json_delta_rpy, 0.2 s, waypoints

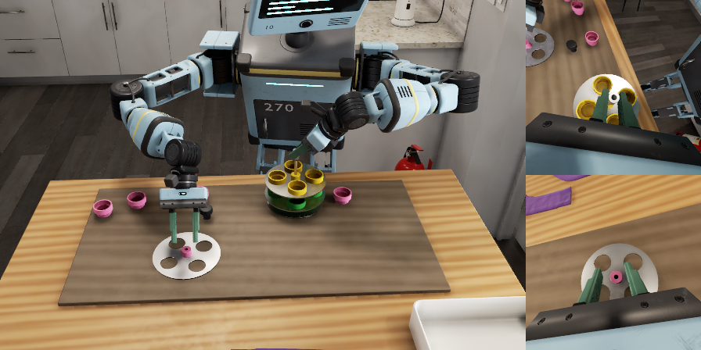R 684 -224 69, 65 11 -75, 17 -99 0, 40. L 438 27 179, -22 -63 -74, -95 32 1, 17. Base. Camera 1614 87 920, -82 -10 -57, -12 99 -1

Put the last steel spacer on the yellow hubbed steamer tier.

{"right": {"position": {"x": 0.0, "y": 0.0, "z": -4.0}}, "left": {"position": {"x": 0.0, "y": 0.0, "z": -9.0}, "grip": 0.00}, "base": {"forward": -0.1, "left": -0.2, "turn_left": 0.0}}
